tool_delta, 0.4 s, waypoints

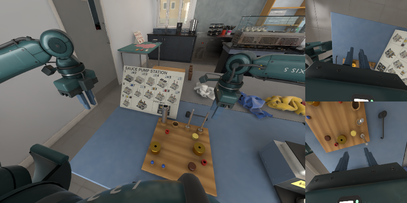R 265 310 312, 0 100 0, 34 1 94, 46. L -245 258 305, 0 100 0, 34 0 94, 17. Base. Camera 518, 0 63 78, 100 0 0

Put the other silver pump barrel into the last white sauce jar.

R646514509500500500500 L500500500500500500500 B500500500
